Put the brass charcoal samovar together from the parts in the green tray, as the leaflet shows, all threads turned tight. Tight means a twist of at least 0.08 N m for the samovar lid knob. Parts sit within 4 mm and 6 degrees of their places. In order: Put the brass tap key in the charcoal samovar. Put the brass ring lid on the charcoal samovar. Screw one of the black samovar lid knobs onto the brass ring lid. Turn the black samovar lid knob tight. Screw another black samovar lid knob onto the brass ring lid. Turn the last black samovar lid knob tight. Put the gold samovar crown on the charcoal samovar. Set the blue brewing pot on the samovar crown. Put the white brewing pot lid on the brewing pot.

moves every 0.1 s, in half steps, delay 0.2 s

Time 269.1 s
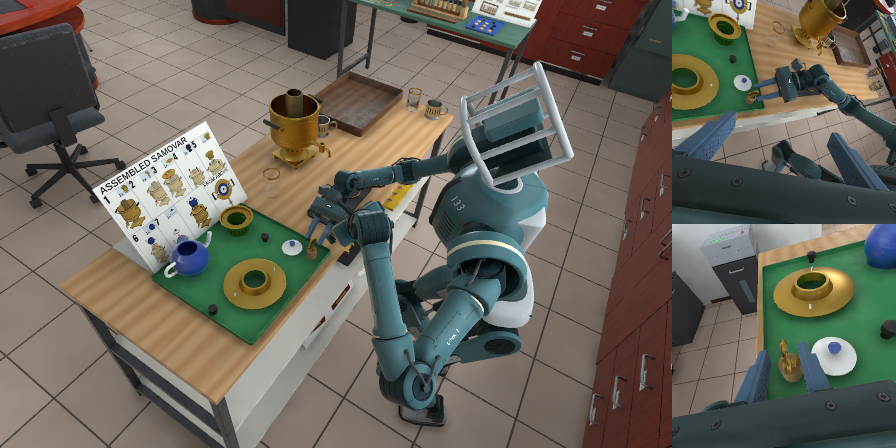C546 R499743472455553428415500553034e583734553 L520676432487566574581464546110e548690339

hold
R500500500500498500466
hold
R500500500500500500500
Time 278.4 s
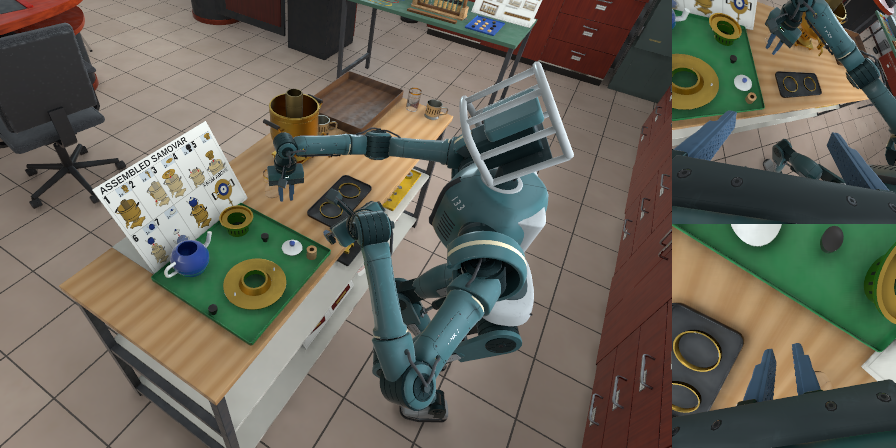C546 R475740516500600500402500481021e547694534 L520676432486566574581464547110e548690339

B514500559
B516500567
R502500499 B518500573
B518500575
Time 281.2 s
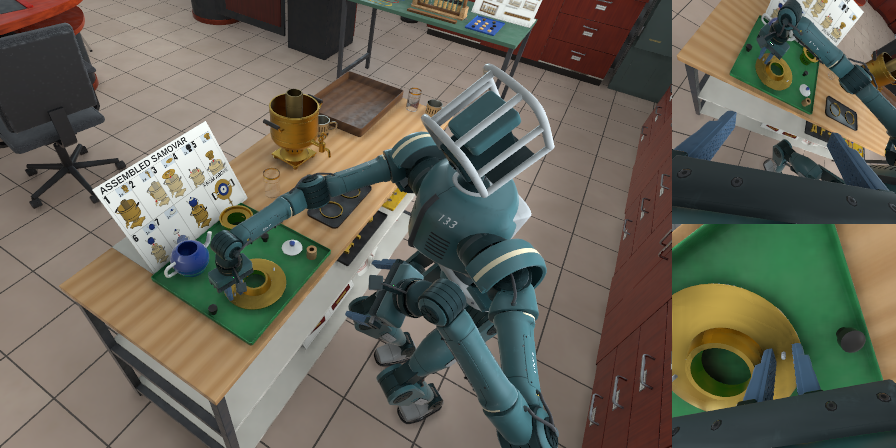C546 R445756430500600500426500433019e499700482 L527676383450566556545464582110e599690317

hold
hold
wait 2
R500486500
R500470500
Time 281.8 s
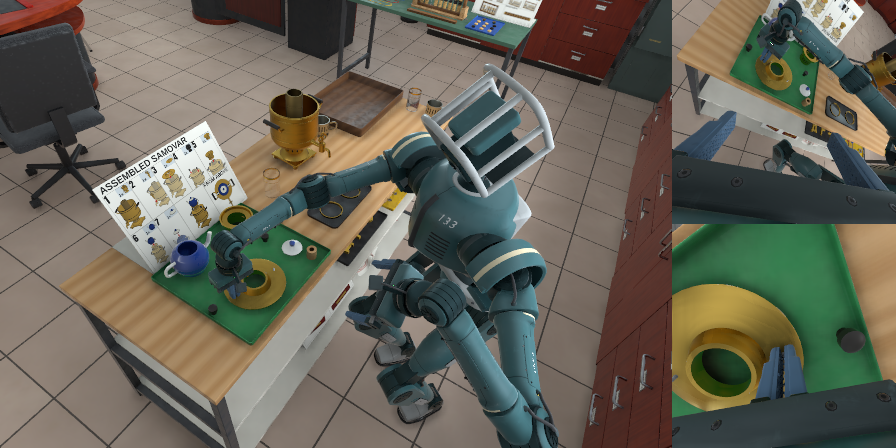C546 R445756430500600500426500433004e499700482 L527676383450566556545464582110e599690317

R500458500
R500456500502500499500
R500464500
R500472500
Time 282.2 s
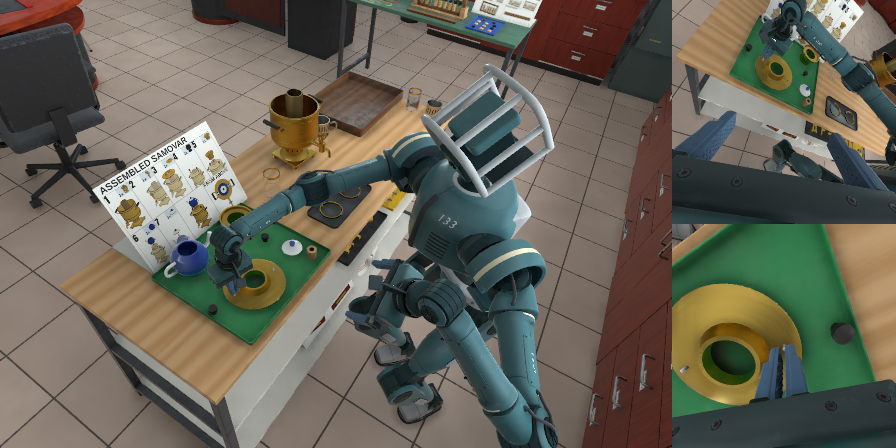C546 R445749430500600500426500433003e498697483 L527676383450566556545464582110e599690317

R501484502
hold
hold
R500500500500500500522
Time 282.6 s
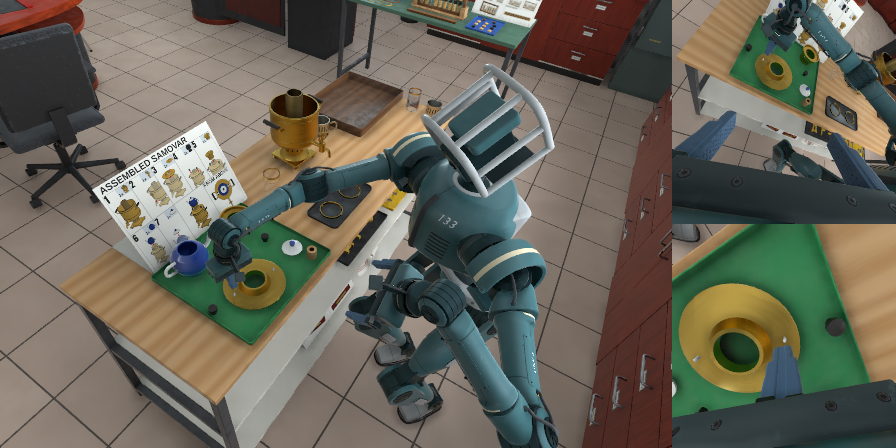C546 R445745430500600500426500433000e497695483 L527676383450566556545464582110e599690317

hold
hold
hold
hold
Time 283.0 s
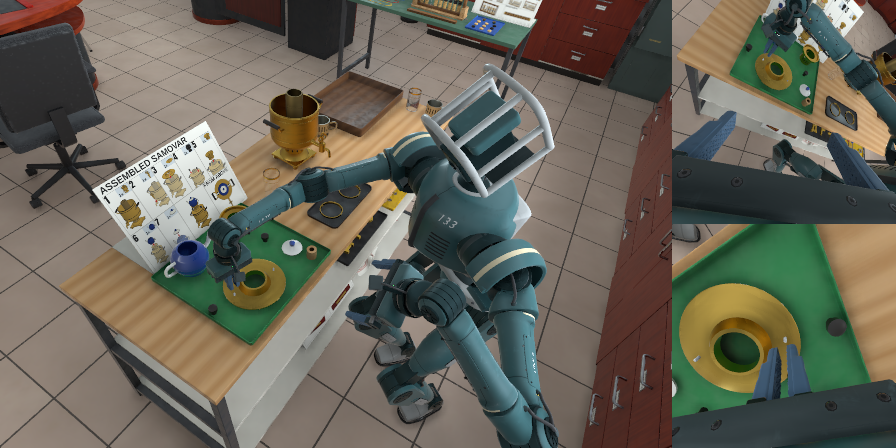C546 R445745430500600500426500433013e497695483 L527676383450566556545464582110e599690317

hold
R500502500
R500518500
R499538498
R499542498
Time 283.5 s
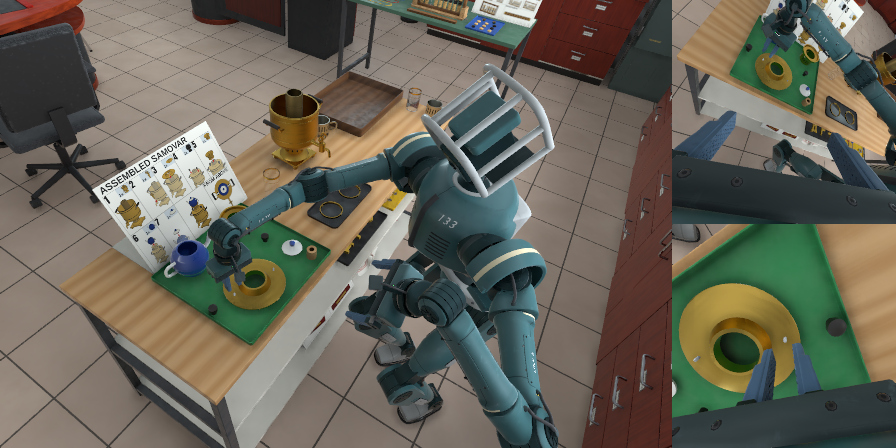C546 R445746430500600500426500433022e497696483 L527676383450566556545464582110e599690317

R499536498
R500530500
R500528500
R500516500
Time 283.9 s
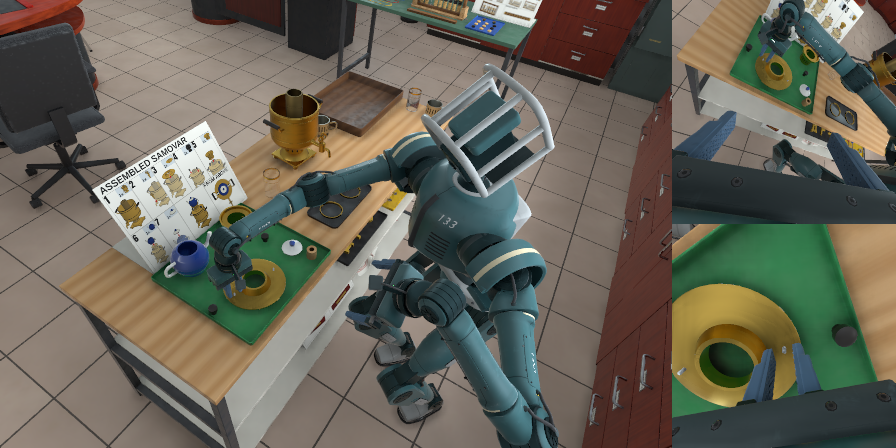C546 R445753430500600500426500433022e498698482 L527676383450566556545464582110e599690317

R500506500
R500502500500500500478
hold
hold
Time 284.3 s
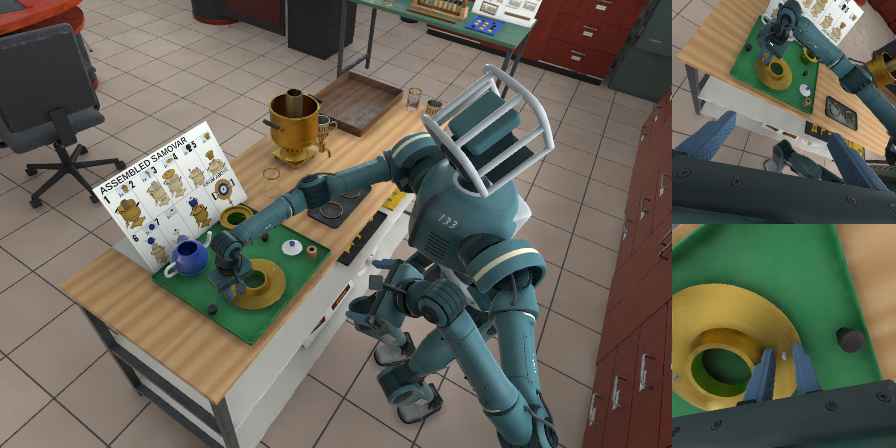C546 R445756430500600500426500433018e499700482 L527676383450566556545464582110e599690317

hold
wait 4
R500496500
R500488500
R500480500
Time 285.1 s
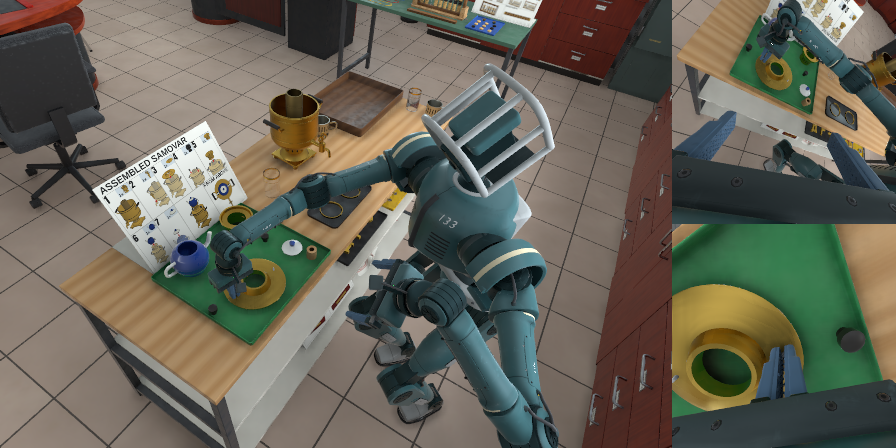C546 R445756430500600500426500433004e499700482 L527676383450566556545464582110e599690317

R500478500
R500486500
R500492500
hold
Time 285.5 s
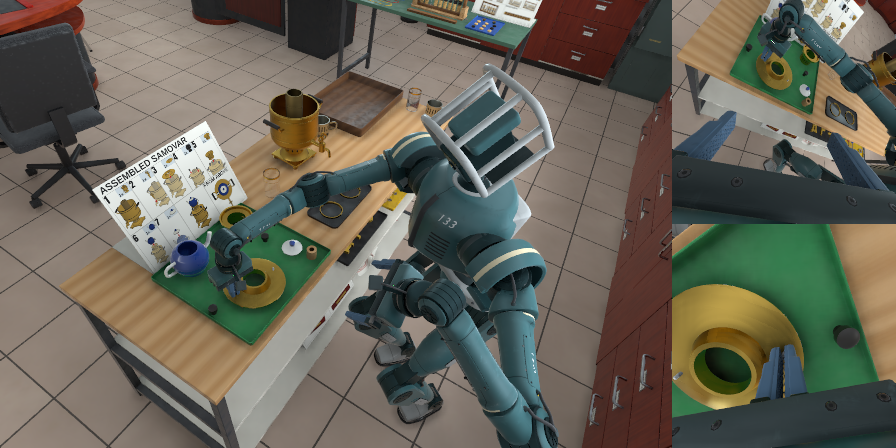C546 R445753430499600500426499433004e498699483 L527676383450566556545464582110e599690317

hold
hold
R503492501 L500494500
R503482501e501484497 L500484500e500484500
R500468500e501470497 L500472500e503470501
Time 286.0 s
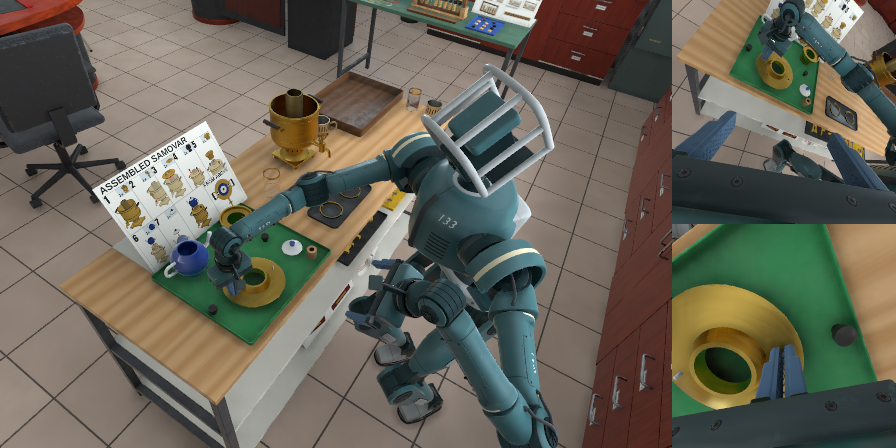C546 R445753430499600500426500433004e498698483 L527676383450566556545464582110e598690317

R500458500e501460497 L503462501e500462500
R501452502e499458498 L502454499e491462501
R501450502e499456498 L500452500e494458501
R501456502e501458497 L500458500e498458501
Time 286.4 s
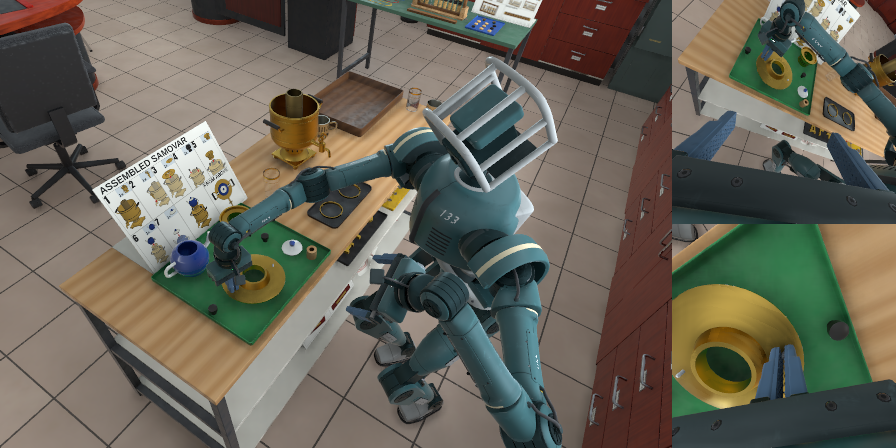C546 R445747429499600500426499433004e498694483 L527670383450566556545464582110e598685317

R500460500e501458497 L500460500e502460499
R502466499e501462497 L500466500e502464499
R501464502e501464497 L501468502e500466500
R501460502e501460497 L501462502e500464500
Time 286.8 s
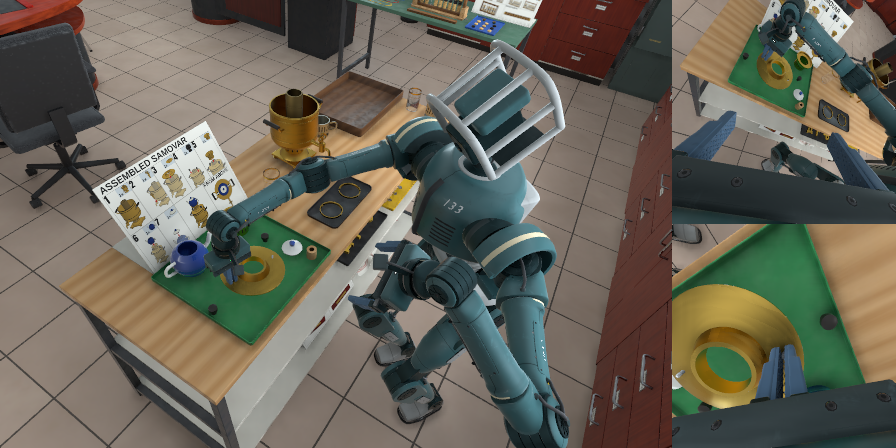C546 R445737430499600500426499433004e498685483 L527661382450566556545464582110e597676317

R501456502e501456497 L500458500e500458500
R502454499e501454497 L500456500e500456500
R502458499e501458497 L500460500e500458500
R500460500e501460497 L500462500e500462500
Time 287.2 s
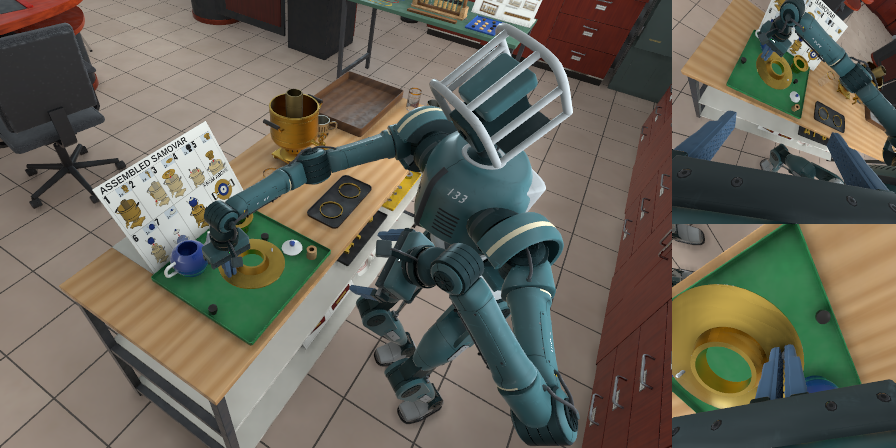C546 R445728430499600500426499433004e498674483 L527652383450566556545464582110e597665317

R501464502e501462497 L500464500e500464500
R501460502e501460497 L500462500e503462501
R501456502e501456497 L503460501e503458501
R502452499e501454497 L502456499e500456500
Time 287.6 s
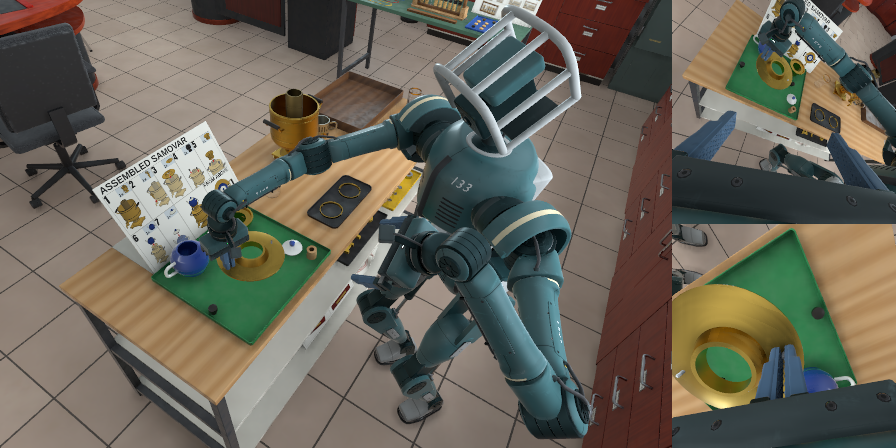C546 R445721430499600500426500433004e498668483 L527644383450566556545464582110e597659317

R502458499e501458497 L500460500e500460500
R500460500e501460497 L500460500e500462500
R501464502e501462497 L500464500e500464500
R501466502e501462497 L500468500e504464500
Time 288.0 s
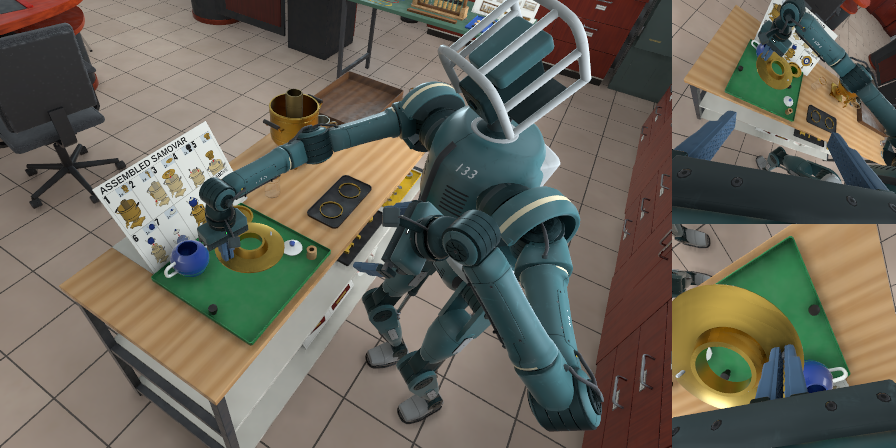C546 R445712429499600500426499433004e498659483 L527635383450566556545464582110e598650317

R503474501e502466496 L501478502e509468499
R500486500 L502488499e509482499
hold
R500498500
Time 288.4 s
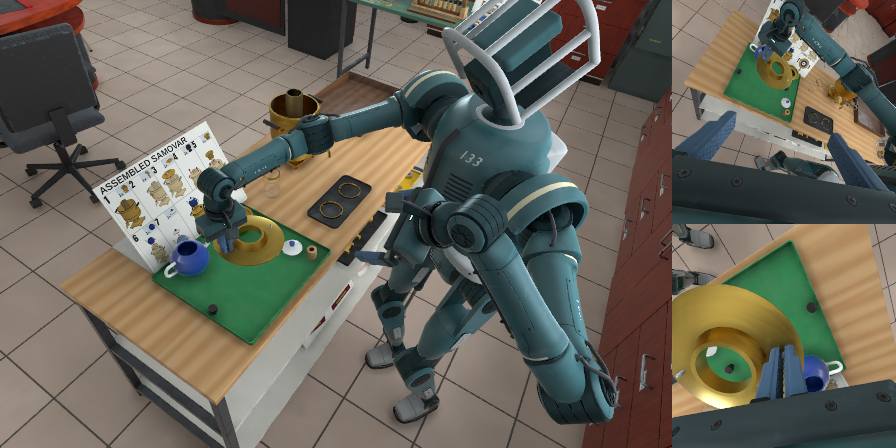C546 R445705430500600500426500433004e498651482 L527628383450566556545464582110e599642317

hold
L501498502
hold
R503494517
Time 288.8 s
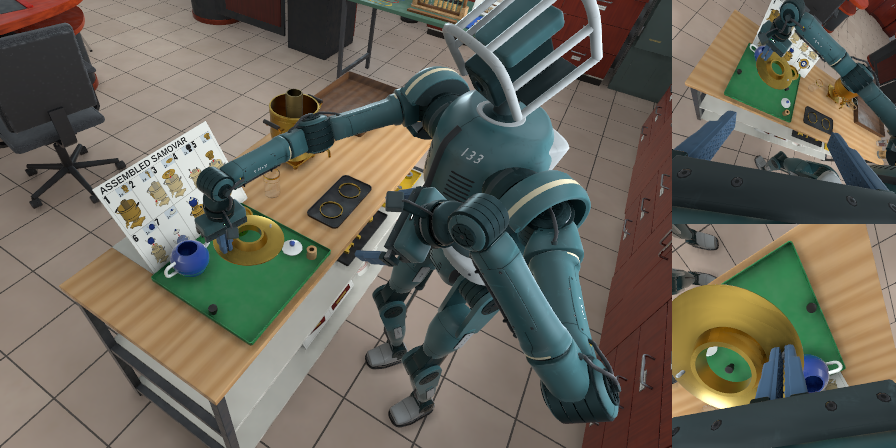C546 R445705429500600500426500433004e498651482 L527628382450566556545464582110e599642317

R506492543
R508490573501498497500
R514486593
R515482604502498496500
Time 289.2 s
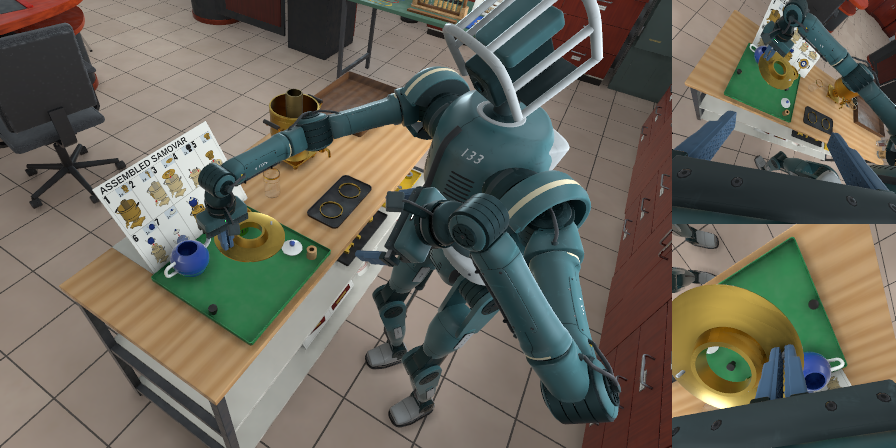C546 R445704433499600500426499433004e497652488 L527628382450566556545464582110e599642317

R518478607
R519478606502498496500
R519476606502498496500
R519476606502496496500
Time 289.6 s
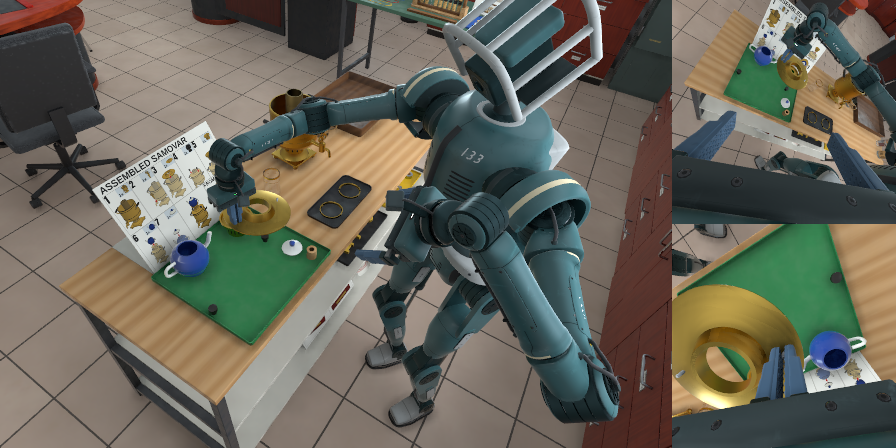C546 R449700457500600500427500432004e498654516 L527628383450566556545464582110e599642317

R518474604502496496500
R518474604504496495500
R518474604504496495500
R520474603502496496500
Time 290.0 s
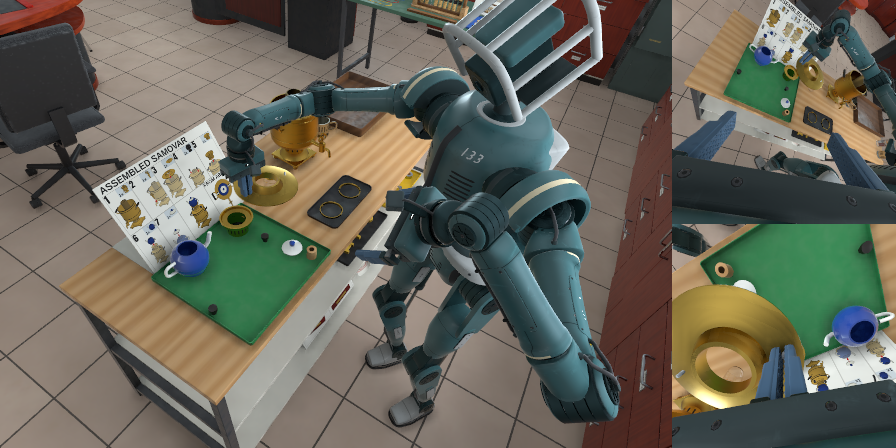C546 R452696477501600501429502430004e502653530 L527628383450566556545464582110e599642317

R519474606502496496500
R519474606502496496500
R518474604504496495500
R518474604505496497500
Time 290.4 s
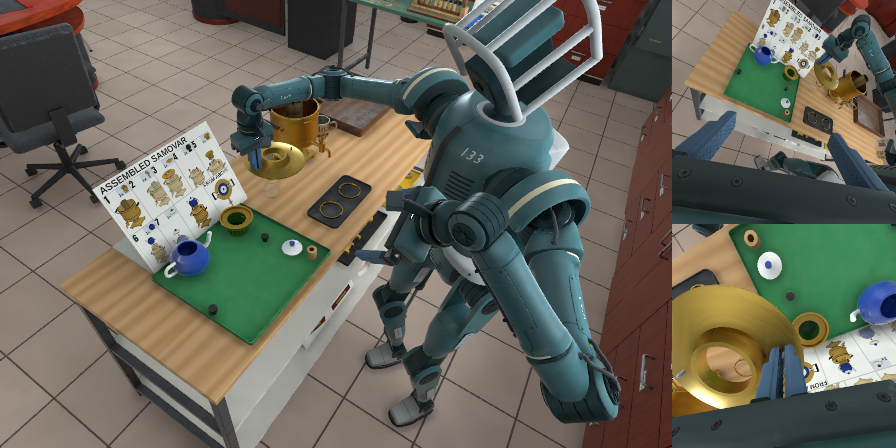C546 R457690502503600503431504428004e512648550 L527628383450566556545464582110e599642317

R518476604503494498500
R517478605502494496500
R517476605502496496500
R515478606503496498500
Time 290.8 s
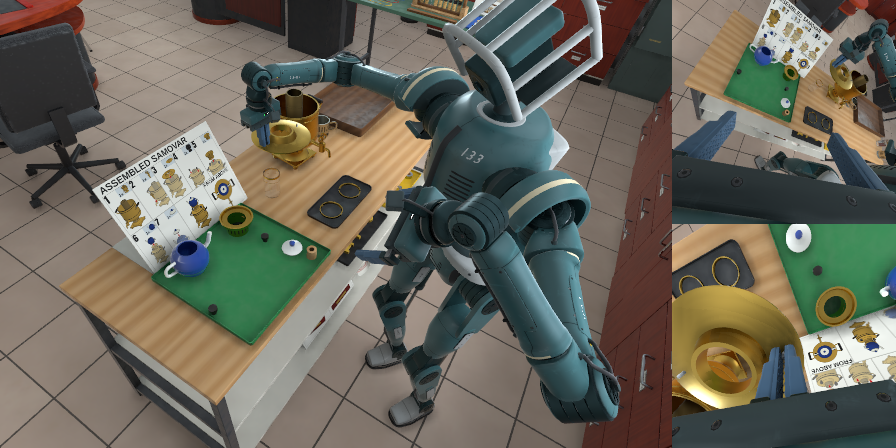C546 R461686522504600504434506425004e520644559 L527628383450566556545464582110e599642317

R515480606503496498500
R513482607505498497500
R510482607505498497500
R509486605503498498500
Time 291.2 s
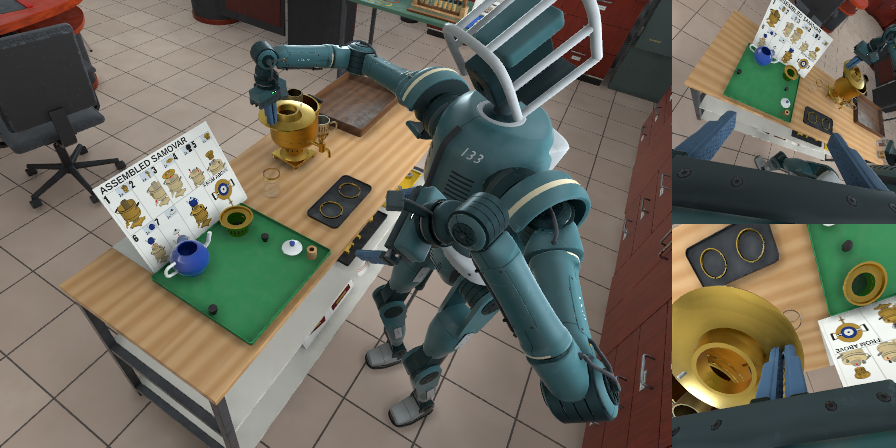C546 R464682544505600505436508423004e530638567 L527628383450566556545464582110e599642317

R508488606502498499500
R506492607502498499500
R503496607503498498500
R500500590
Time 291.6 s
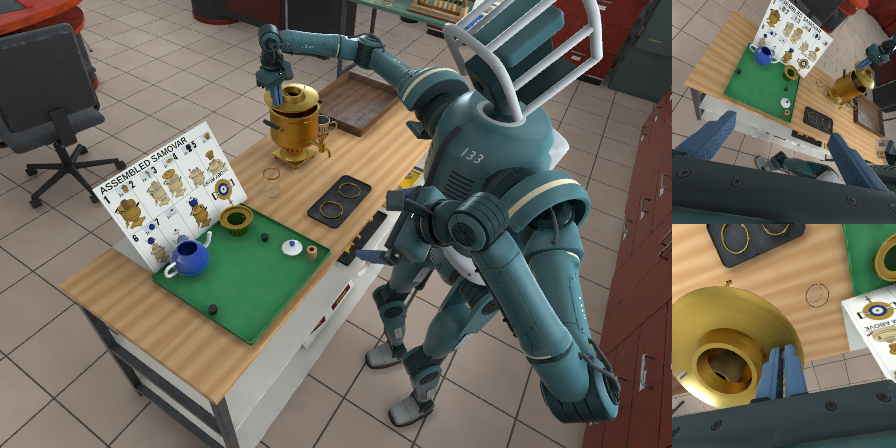C546 R466679567506600506438509422004e536635571 L527628383450566556545464582110e599642317

R497502566
R497502537
R499500513
hold
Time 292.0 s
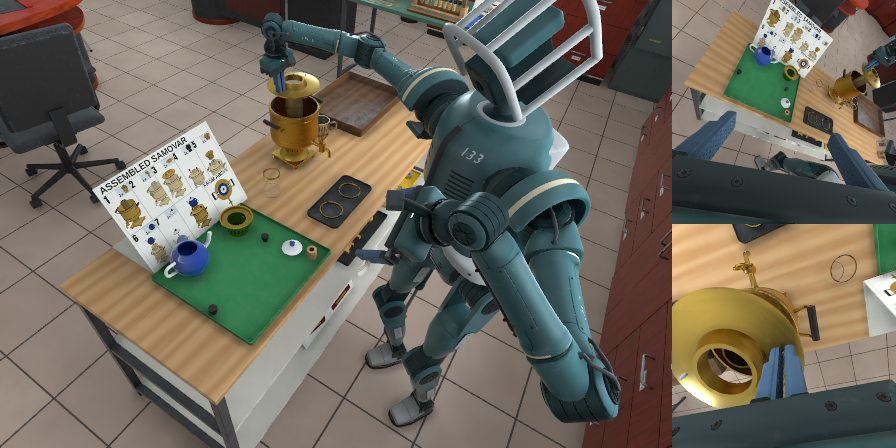C546 R466679587507600507439510422004e536635571 L527628383450566556545464582110e599642317

hold
hold
R501506497500504500500
R503516493500506500500
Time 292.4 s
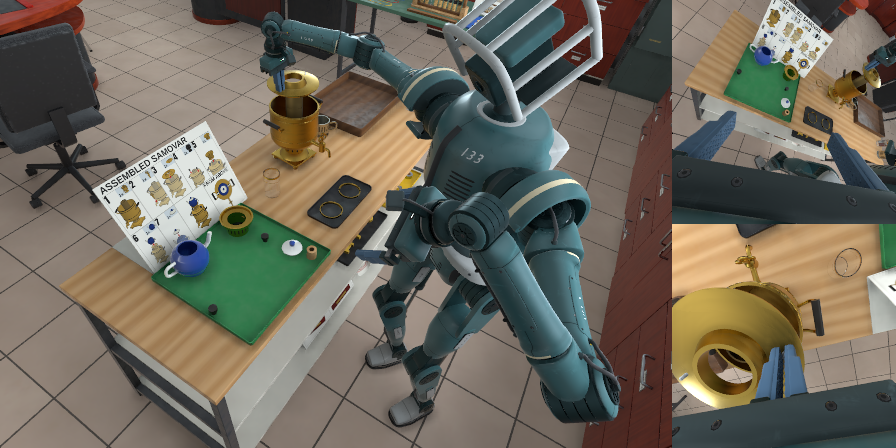C546 R466679588507599508438510422004e535635571 L527628383450566556545464582110e599642317

R504520495500506500500
R503518498
R501516502
R500518500
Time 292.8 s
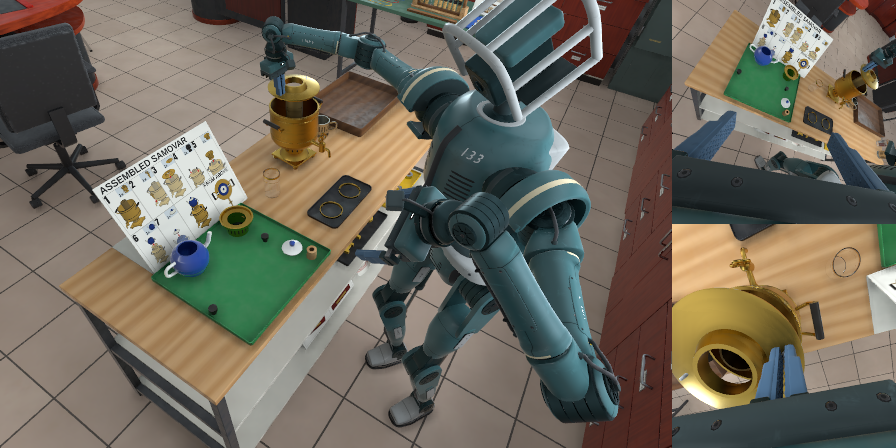C546 R467683587507600506436509424004e536635571 L527628383450566556545464582110e599642317

R502526499
R502534499
R502540499
R500542500
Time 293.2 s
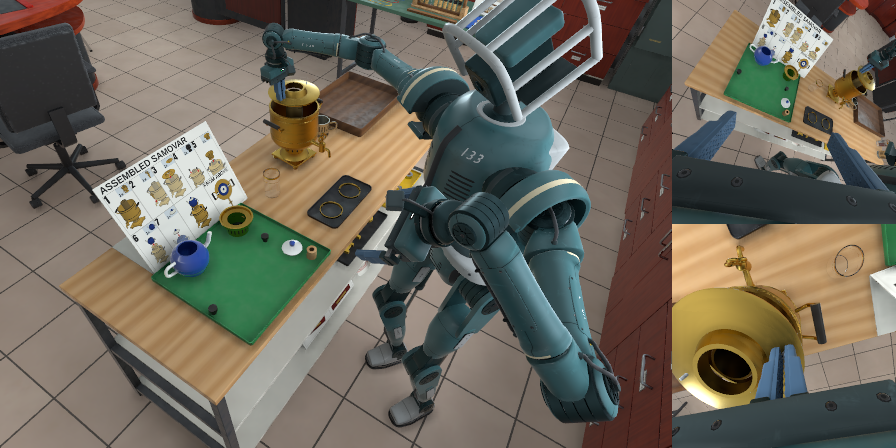C546 R467688587507600506436509424004e537636571 L527628383450566556545464582110e599642317

R501536502
R502528499
R502522499
R502516499
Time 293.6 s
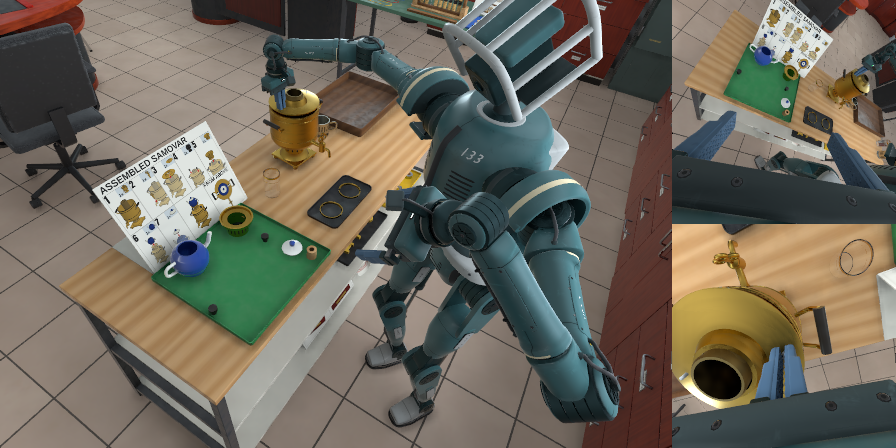C546 R467697587507600506436509424004e537637571 L527628383450566556545464582110e599642317

R501508502
hold
hold
hold
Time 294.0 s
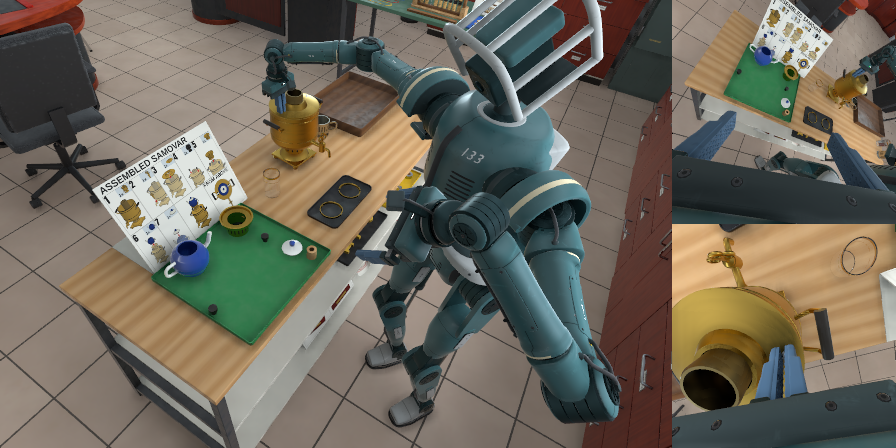C546 R467699587506600506436509424004e537637571 L527628383450566556545464582110e599642317

R500504500500500500514
hold
hold
hold
hold
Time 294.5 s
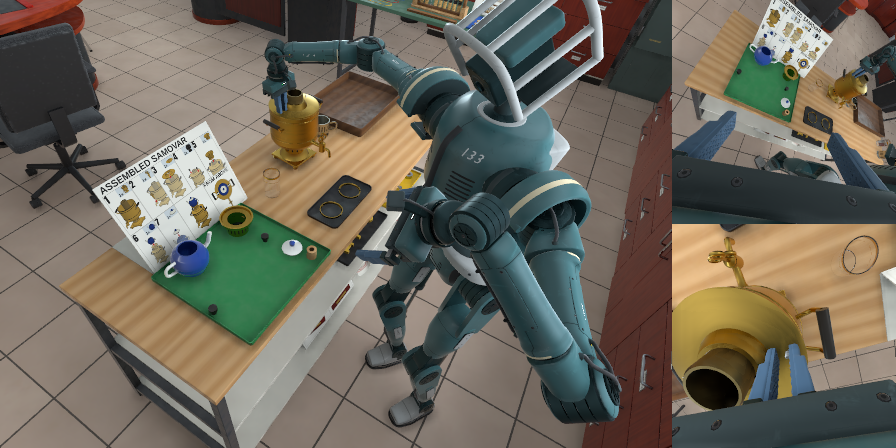C546 R467699588506600507435509424017e537637571 L527628383450566556545464582110e599642317

hold
R498478497
R497452495499500498519
R500434488
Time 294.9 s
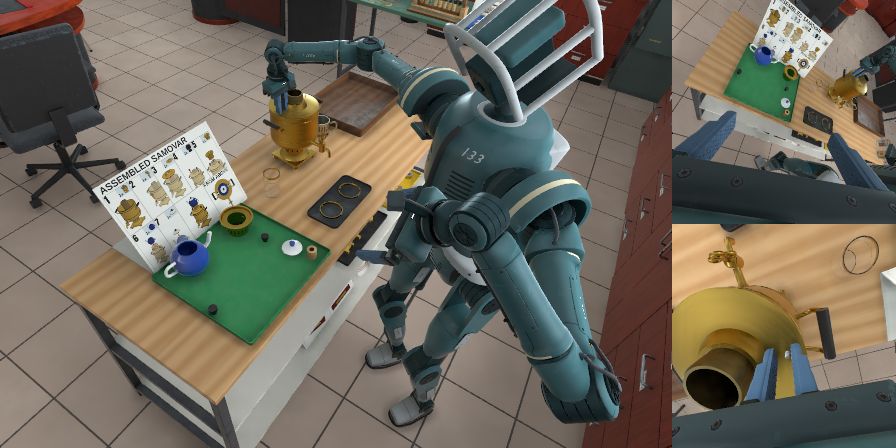C546 R467699588506600507435509424018e537637571 L527628383450566556545464582110e599642317

R500438469500500500500
R500464436
R500496406498498501500
R500518391498496501500
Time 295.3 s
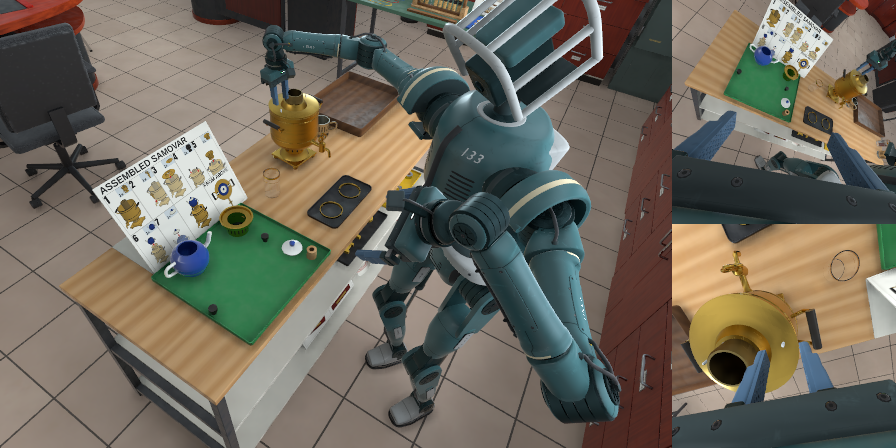C546 R467687583506600506435509424037e537636572 L527628383450566556545464582110e599642317

R501528388498496501500
R500538391497496502500
R500544394497496502500
R499548397497494502500
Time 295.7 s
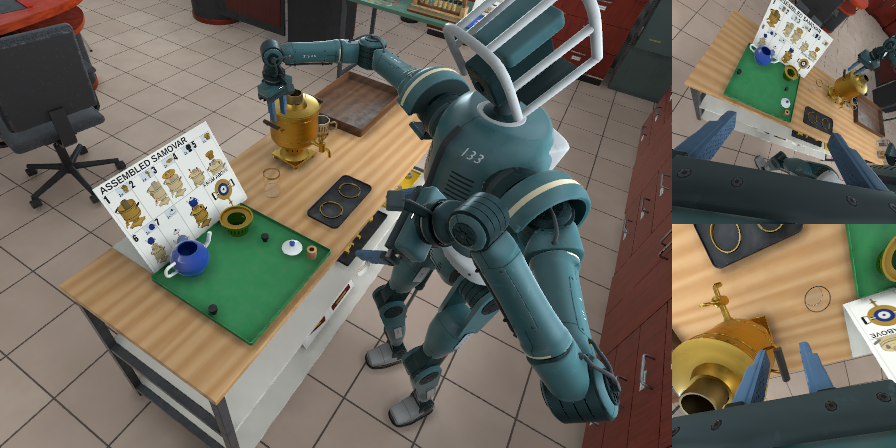C546 R466690560505600506437508422037e537636572 L527628383450566556545464582110e599642317

R497552398497494502500
R498556400497494502500
R498558402497494502500e464530473
R497560405
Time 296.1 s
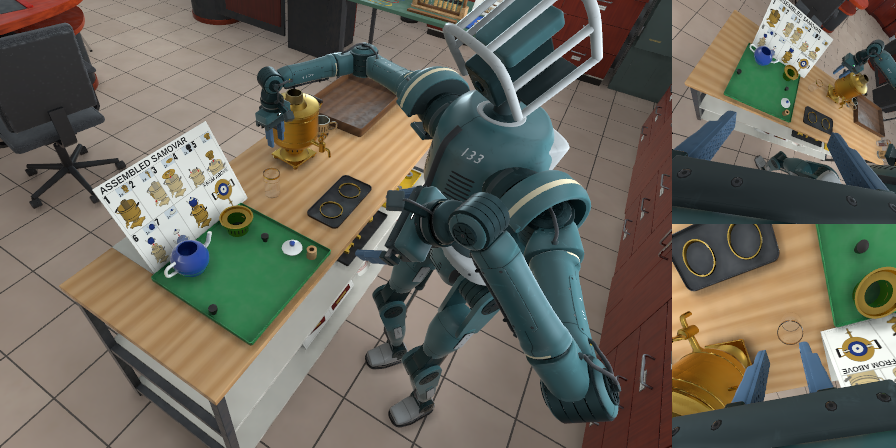C546 R466701538503600504440505420037e532641569 L527628383450566556545464582110e599642317

R495562406497496502500
R495566406497494502500
R495568409497494502500
R493568410497494502500
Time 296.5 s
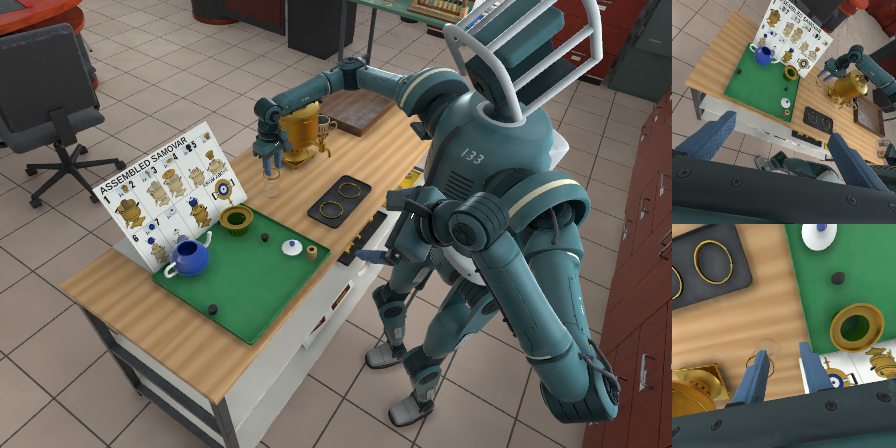C546 R465715517502600502443503418037e524649562 L527628383450566556545464582110e599642317

R490570412
R489572415498496501500
R487572419
R488558436499498503500
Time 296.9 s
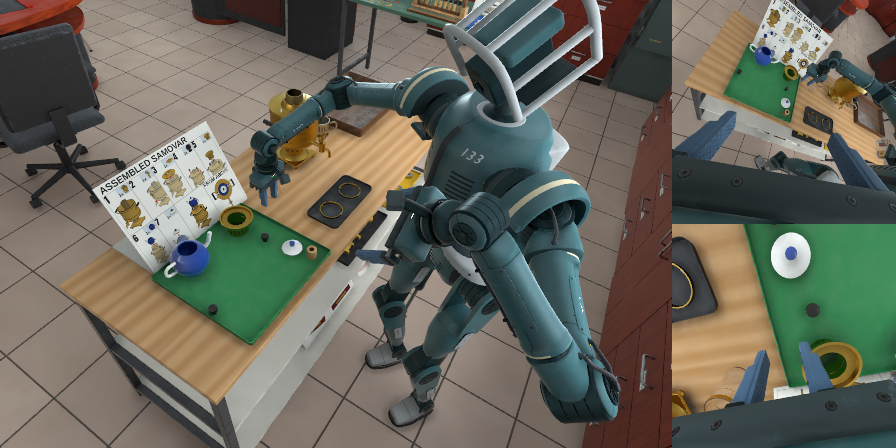C546 R463730498501600501446501416037e516659550 L527628383450566556545464582110e599642317

R490540457
R494522480
hold
hold
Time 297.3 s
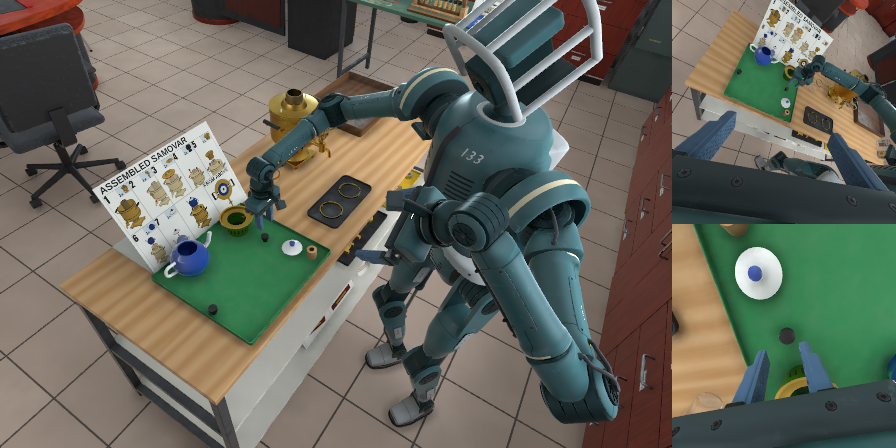C546 R461741486500600500447501415037e511667538 L527628383450566556545464582110e599642317

hold
R498522501
R497546502
R498552501
R498544501498500501500
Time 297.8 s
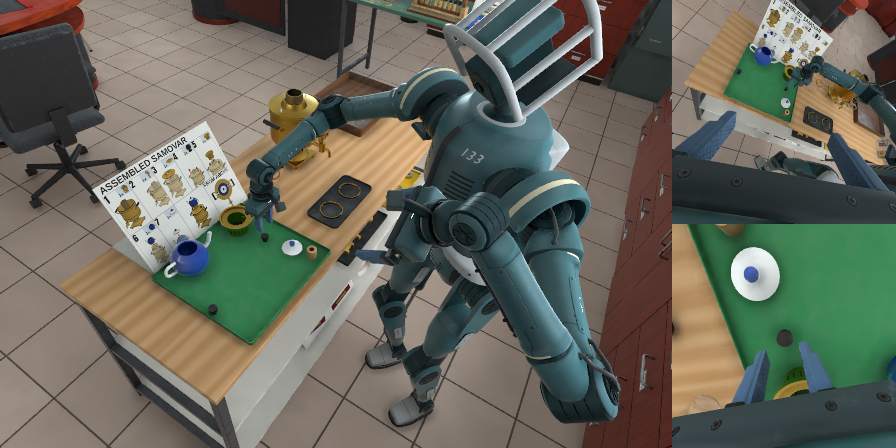C546 R460743486500600500447500415037e511668537 L527628383450566556545464582110e599642317

R499538498
R500534500
R500520500
hold
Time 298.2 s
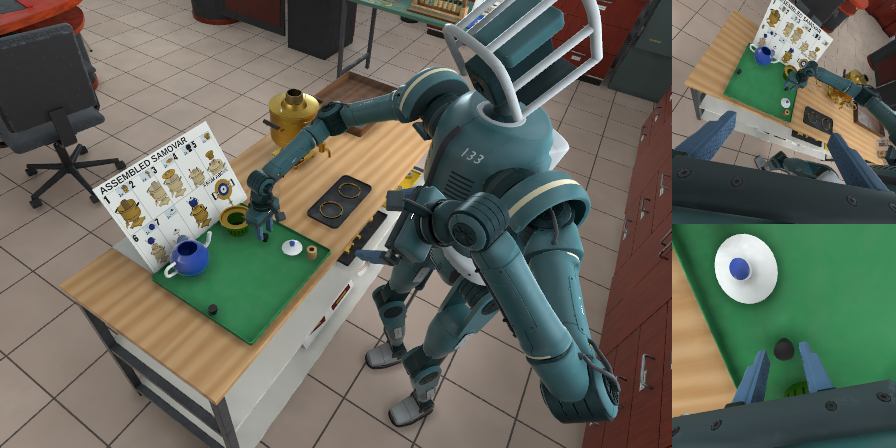C546 R460754486500600500447500415037e512673533 L527628383450566556545464582110e599642317

hold
R500498500500500500475
hold
hold
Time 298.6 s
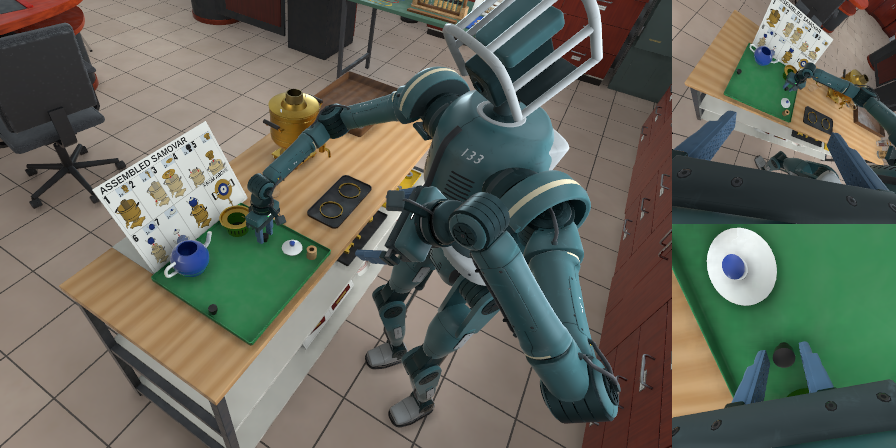C546 R460755486500600500447500415033e512673533 L527628383450566556545464582110e599642317

hold
hold
hold
R500474500
R500444504
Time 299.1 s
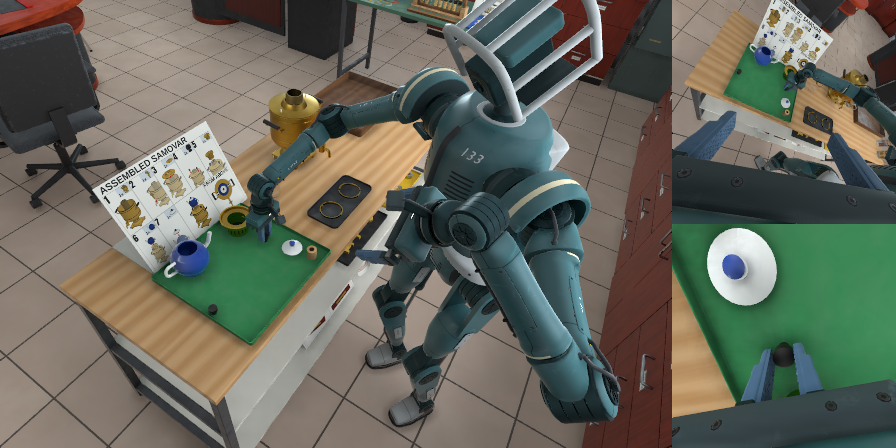C546 R460755486500600500447500415024e512673533 L527628383450566556545464582110e599642317

R501420521
R504412540
R502412560
R504420573
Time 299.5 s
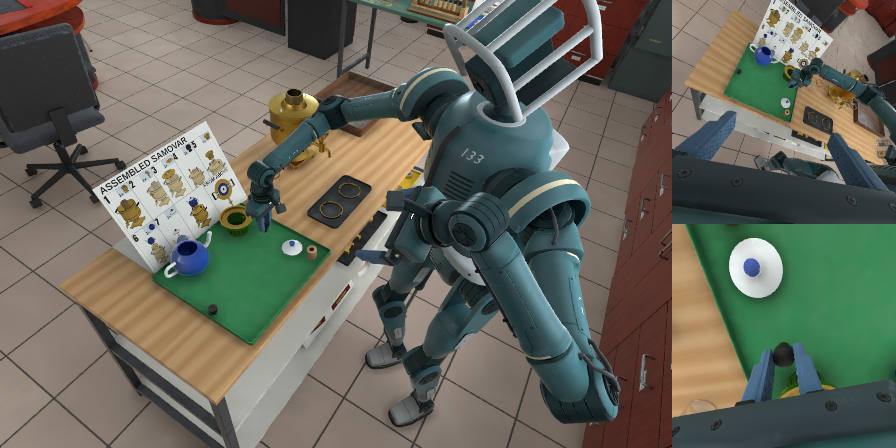C546 R460743489499600500447499415024e512669538 L527628383450566556545464582110e599642317

R502426582
R498430584
R496436588
R496440592
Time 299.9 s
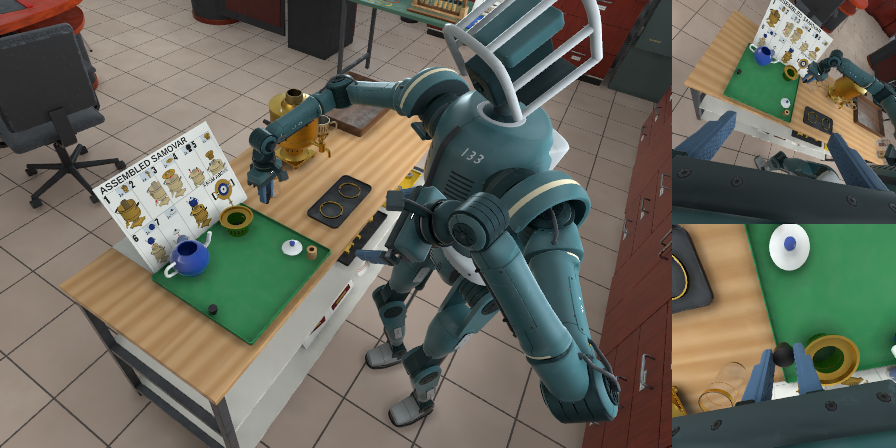C546 R461724507499600499447499415024e518656554 L527628383450566556545464582110e599642317

R496444595
R496446595502500499500
R495448598
R496450599
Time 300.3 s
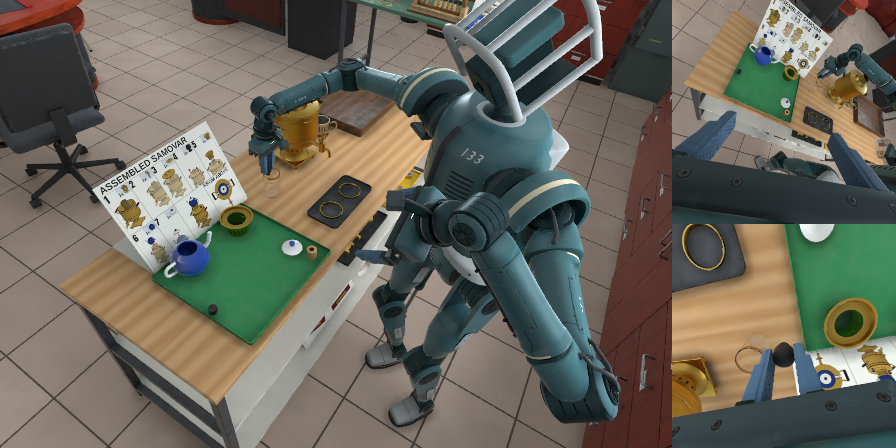C546 R460713524500600499447499415024e524649561 L527628383450566556545464582110e599642317

R499454600
R499456600
R500458602
R501460603
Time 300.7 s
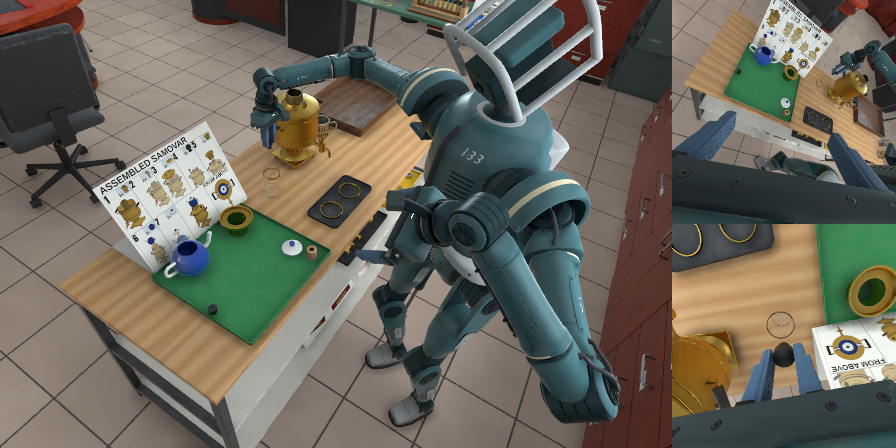C546 R460702546500600500447500415024e530642567 L527628383450566556545464582110e599642317

R504464604
R507468605
R511472604
R512476599
